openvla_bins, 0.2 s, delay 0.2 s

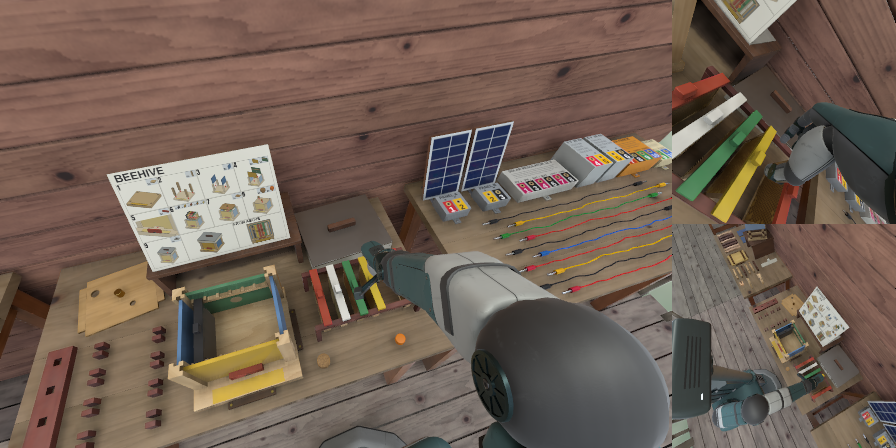R 100 122 781, 13 57 81, -29 -76 58, 25, tips 15 20 124, 15 75 125, 6 44 74. Base. Head 70 53. Camera 873, 0 -61 -80

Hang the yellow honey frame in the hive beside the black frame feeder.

128 135 137 128 128 128 66 128 128 128 128 128 128 128 128 128 128 128 128 128 128
